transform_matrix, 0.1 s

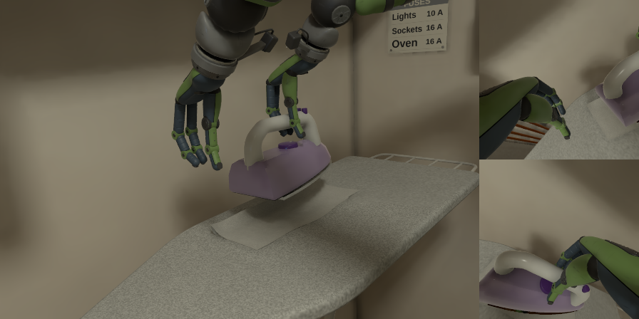R 653 -12 1061, 0 0 -100, 100 -8 0, 21, tips 13 12 147, 23 48 144, 6 47 144. L 631 227 1061, 0 0 -100, -100 -1 0, 27, tips 15 -20 147, 23 -62 144, 6 -62 144. Camera 132 641 1227, 69 -67 -26, -71 -70 -8
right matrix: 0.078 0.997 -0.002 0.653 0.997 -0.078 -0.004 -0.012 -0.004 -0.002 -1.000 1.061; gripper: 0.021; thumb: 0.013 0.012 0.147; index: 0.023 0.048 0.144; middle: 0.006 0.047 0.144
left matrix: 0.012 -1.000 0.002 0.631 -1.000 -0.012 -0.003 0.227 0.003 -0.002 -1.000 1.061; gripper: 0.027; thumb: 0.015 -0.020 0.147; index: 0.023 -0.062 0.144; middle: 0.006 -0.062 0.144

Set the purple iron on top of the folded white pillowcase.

right matrix: 0.081 0.997 -0.002 0.653 0.997 -0.081 -0.002 -0.012 -0.002 -0.002 -1.000 1.058; gripper: 0.006; thumb: 0.015 0.029 0.148; index: 0.019 0.030 0.135; middle: 0.005 0.040 0.141
left thumb: 0.015 -0.019 0.146; middle: 0.006 -0.061 0.144
